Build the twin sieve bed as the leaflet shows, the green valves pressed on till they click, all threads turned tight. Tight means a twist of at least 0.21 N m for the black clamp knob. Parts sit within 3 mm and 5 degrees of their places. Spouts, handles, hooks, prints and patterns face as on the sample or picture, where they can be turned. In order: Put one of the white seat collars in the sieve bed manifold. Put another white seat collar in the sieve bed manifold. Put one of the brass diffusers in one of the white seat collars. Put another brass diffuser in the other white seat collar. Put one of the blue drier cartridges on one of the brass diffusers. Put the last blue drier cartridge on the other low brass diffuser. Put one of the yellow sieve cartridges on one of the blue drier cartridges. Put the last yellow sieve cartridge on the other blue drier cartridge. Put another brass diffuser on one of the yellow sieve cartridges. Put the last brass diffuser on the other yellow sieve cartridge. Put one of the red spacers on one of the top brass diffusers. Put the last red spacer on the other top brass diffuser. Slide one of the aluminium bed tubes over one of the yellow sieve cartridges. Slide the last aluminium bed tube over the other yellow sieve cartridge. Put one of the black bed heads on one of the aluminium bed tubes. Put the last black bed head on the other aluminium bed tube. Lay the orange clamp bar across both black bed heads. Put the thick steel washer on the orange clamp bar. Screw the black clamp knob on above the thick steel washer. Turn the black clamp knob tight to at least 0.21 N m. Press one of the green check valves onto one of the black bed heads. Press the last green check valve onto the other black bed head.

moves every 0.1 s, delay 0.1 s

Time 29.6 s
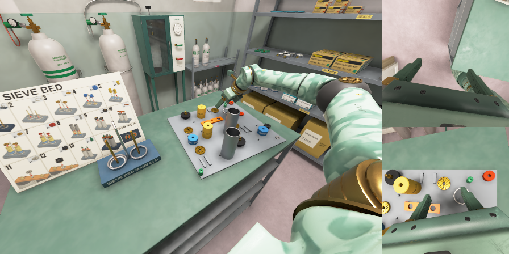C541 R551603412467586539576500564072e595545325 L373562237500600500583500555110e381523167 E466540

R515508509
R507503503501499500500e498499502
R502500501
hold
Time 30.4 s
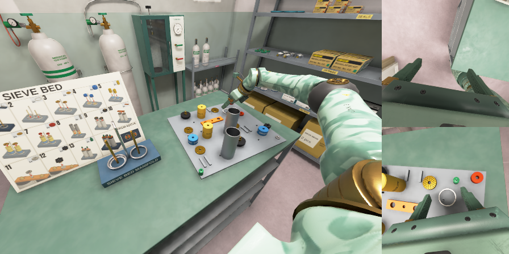C541 R557607415466586538574500567072e593546326 L374562237500600500583500555110e381523167 E466540

R500517500
R501514500
R501509499
R500504499
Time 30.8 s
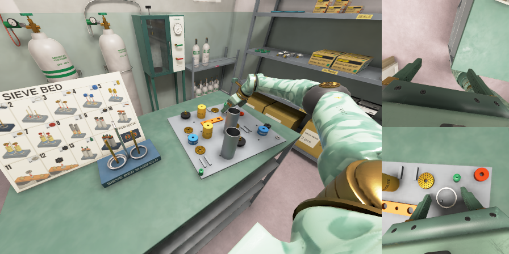C541 R557613415466586537574500567072e591548327 L374562237500600500583500555110e381523167 E466540

hold
hold
R500499500500500500460
R500499500500500500460
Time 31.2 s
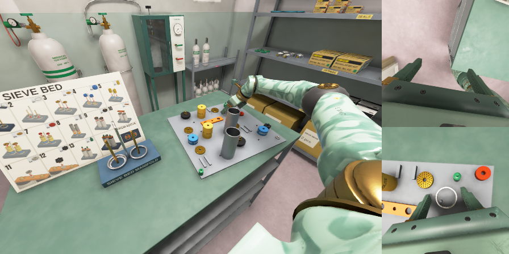C541 R557614415466586537574500567068e591548327 L374562237500600500583500555110e381523167 E466540

R500499500500500500460
R500499500500500500490
R501499499500500500490
R501499499500500500490
hold
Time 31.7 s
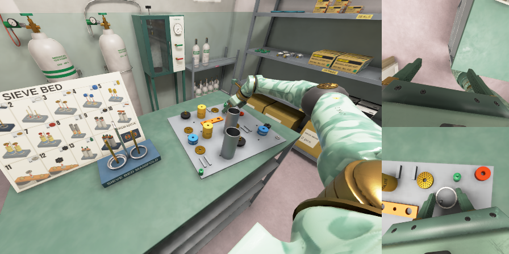C541 R557614415466587537574500567051e591548327 L374562237500600500583500555110e381523167 E466540

R500500500
hold
hold
hold
R500492499
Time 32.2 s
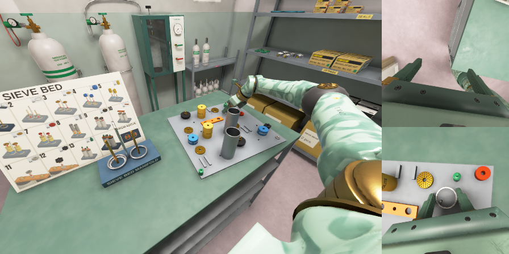C541 R557614415466587537574500567051e591548327 L374562237500600500583500555110e381523167 E466540

R498485498500499500500
R491479493500497500500
R482477485500494500500
R472476476500491500500
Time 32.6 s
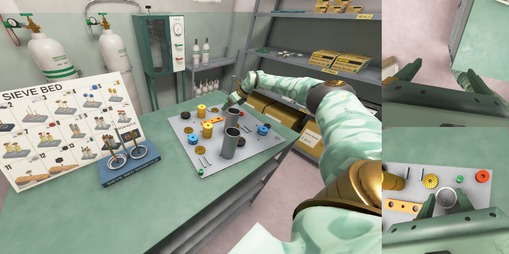C541 R553607413465586536571500570051e594545325 L374562237500600500583500555110e381523167 E466540

R464477470500489500500
R459478466500487500500
R458480465499486500500
R458481465499487500500
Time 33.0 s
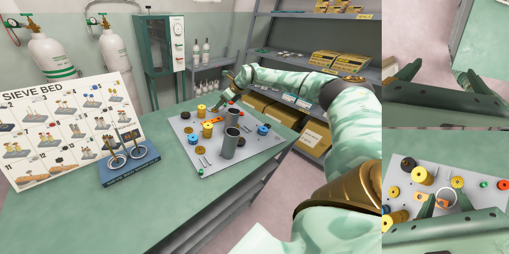C541 R537598400459587529558500582051e598542323 L374562237500600499583500555110e381523167 E466540

R458481466499487501500e497492502
R457482465500487501500e495492503
R457484465500486500500e491492505
R456485465500486500500
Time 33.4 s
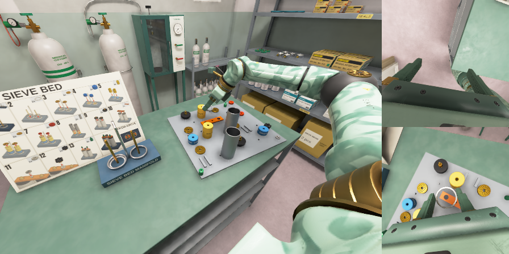C541 R517590384454586520539500592051e596539324 L373562237500600500583500555110e381523167 E466540

R457486465499487501500
R456488465499487501500
R456488465499487500500
R457489465500487500500
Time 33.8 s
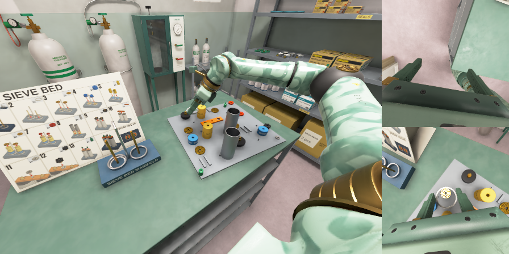C541 R498585370451587510522501598051e589537328 L373562237500600499583500555110e381523167 E466540

R457489465500487500500e475492510
R456489465500487501500e471490510
R456489465500487501500
R457489465500487500500
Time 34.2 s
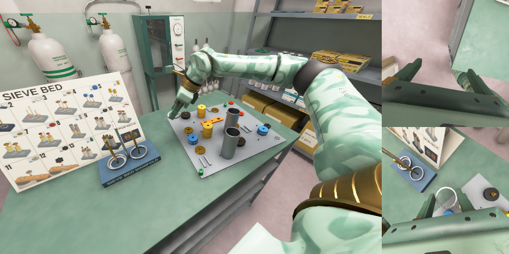C541 R482581358449586502505501600051e577533332 L374562237500600499583500555110e381523167 E466540

R458489465499487500500
R457490465499487501500
R457491465500487501500
R461493468500488500500
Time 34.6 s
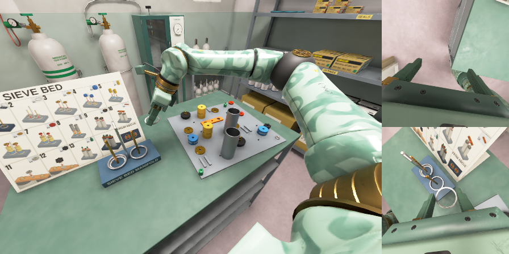C541 R463577344450586492486501599051e562531335 L374562237500600499583500555110e381523167 E466540

R467495473500490500500
R477498480500493501500
R487500488500496501500
R495501495
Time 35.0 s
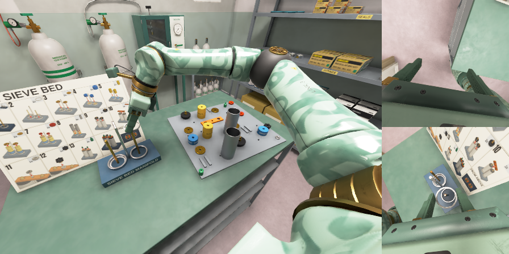C541 R453576335451586487475501597051e551530335 L374562237500600500583500555110e381523167 E466540

hold
hold
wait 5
R501506499
R501515499
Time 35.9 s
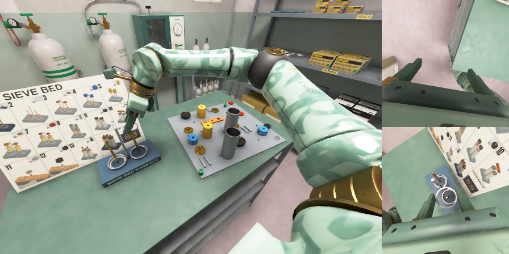C541 R452577335451586486475501597051e551531335 L373562237500600500583500555110e381523167 E466540

R501527499e500511502
R501535499e501514502
R501539499
R501539500
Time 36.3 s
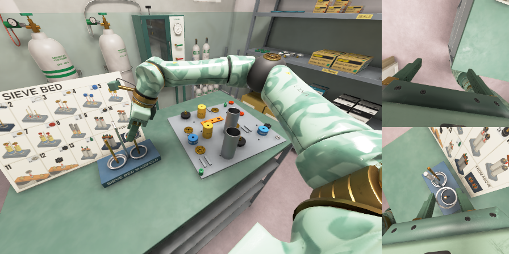C541 R453588334451586486475502597051e551536336 L374562237500600500583500555110e381523167 E466540

R501537500
R500532500
R500523499
R500514499
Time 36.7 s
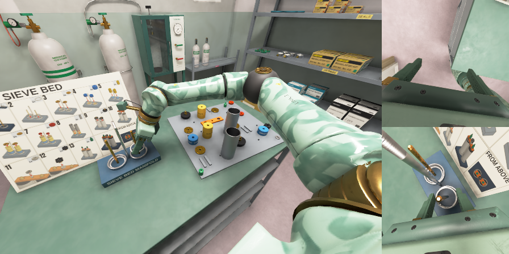C541 R453603334451586486475502597051e550543336 L374562237500600500583500555110e381523167 E466540

R501506500
hold
hold
hold
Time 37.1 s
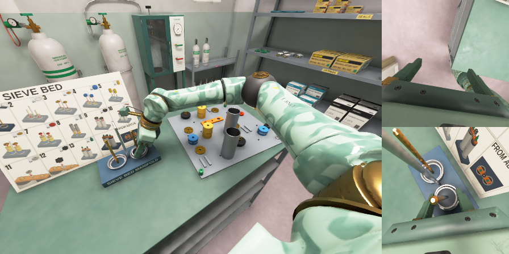C541 R453606334451586486475501597051e550544336 L374562237500600500583500555110e381523167 E466540

R500500500500500500512
hold
hold
hold
R500497500
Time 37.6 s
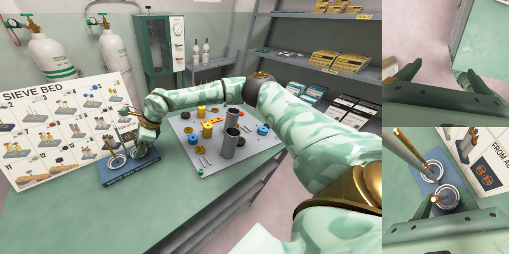C541 R453606334451586486475501597062e550544336 L374562237500600500583500555110e381523167 E466540

R501491500
R506486505500501500500
R515487513500503501500
R526490523500506501500
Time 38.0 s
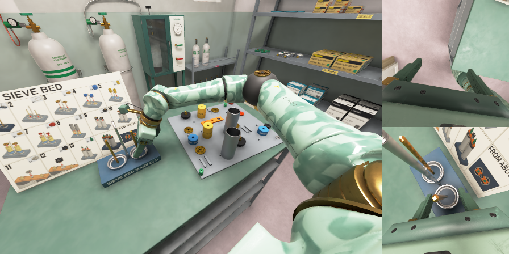C541 R455602336451586487476501597063e554542336 L374562237501600500583500555110e381523167 E466540

R535492531500508501500
R539492535500509501500
R541491537500509501500
R541491537500510501500e536496493
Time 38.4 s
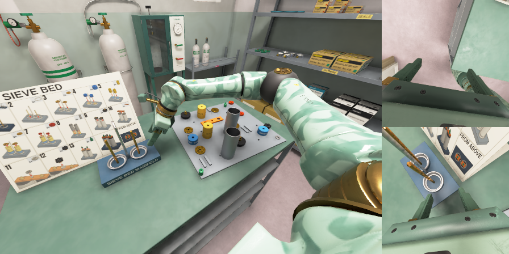C541 R469599349448585493488501599063e569542335 L374562237501600500583500555110e381523167 E466540

R541491537500510501500e533496492
R541492537500509501500e529498492
R542492538500509501500e527498491
R541492538500510501500
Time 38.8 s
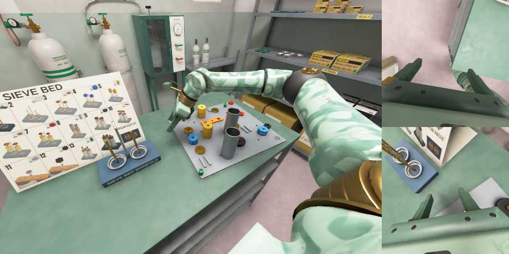C541 R486595364446584500501501600063e581541331 L374562237501600500583500555110e381523167 E466540

R541492538500510501500
R541494537500509501500
R541495538500509501500
R541497539501510501500
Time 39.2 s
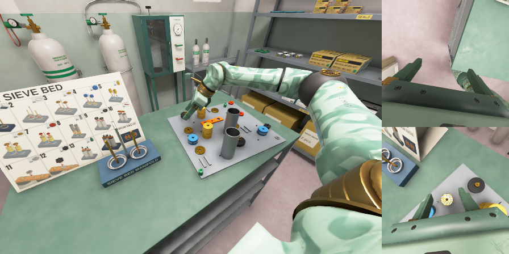C541 R504593380445583507515501599063e589541328 L373562237501600500583500555110e381523167 E466540

R540499539501510501500
R539503540501510501500
R538506541501510501500
R537510541501510501500
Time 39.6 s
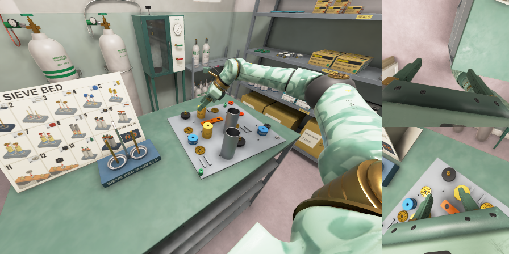C541 R521593396445582516529501596063e590543328 L373562237500600500583500555110e381523167 E466540

R535515541501510501500
R532519538501509501500
R527522533501508501500
R519521523501507501500
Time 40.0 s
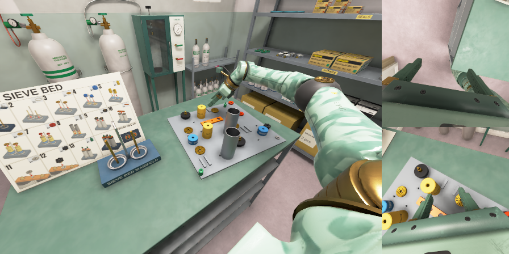C541 R535600412446581524541501591063e583547331 L373562237500600500583500555110e381523167 E466540

R510516513501505500500
R504510506
hold
hold
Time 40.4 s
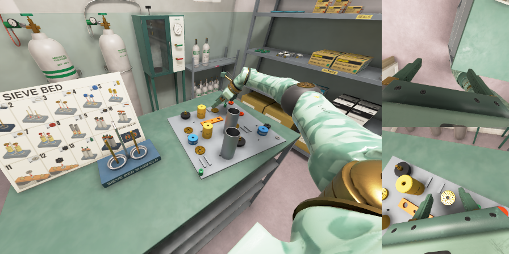C541 R540606418448581527546500589063e579550332 L373562237500600500583500555110e381523167 E466540

hold
hold
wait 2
R499500500
hold
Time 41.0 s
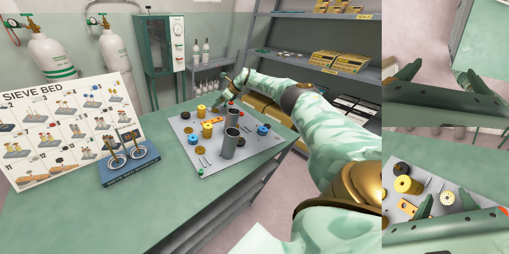C541 R540606418448581527546500589063e579550332 L373562237500600500583500555110e381523167 E466540

hold
R500499499
hold
R501500499
R501504500
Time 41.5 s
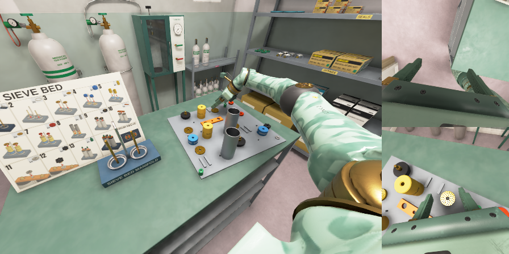C541 R539606418448581527546500589063e579550332 L373562237500600500583500555110e381523167 E466540

R500509500
R500514500
R500516499
R500513499
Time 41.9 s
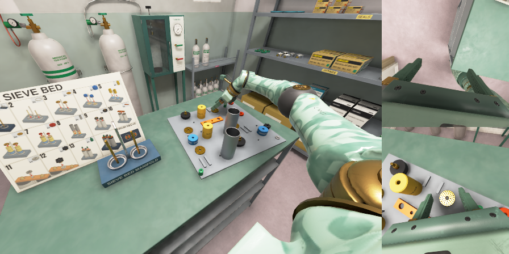C541 R540611417448581527546500589063e577553332 L373562237500600500583500555110e381523167 E466540

R500509499
hold
hold
hold
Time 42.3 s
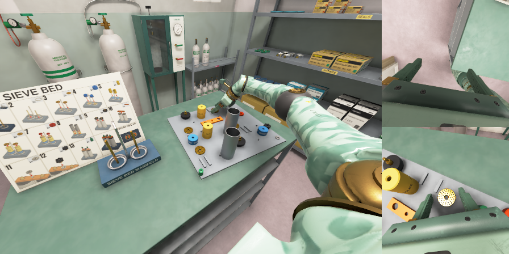C541 R539614417448581527546500589063e577554332 L373562237500600500583500555110e381523167 E466540

R501500500500500500460
R500500500500500500460
R500500500500500500460
R500500500500500500490
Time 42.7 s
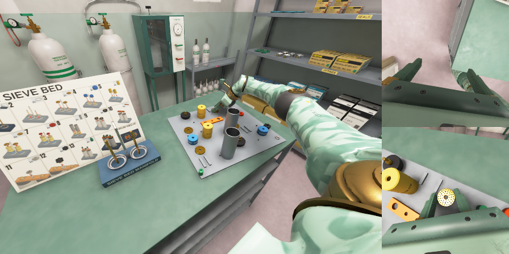C541 R539614417448581527546500589043e577554332 L373562237500600500583500555110e381523167 E466540

R500500500500500500490
R500500500500500500490
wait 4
R500492500500501500500
R500483500500503500500
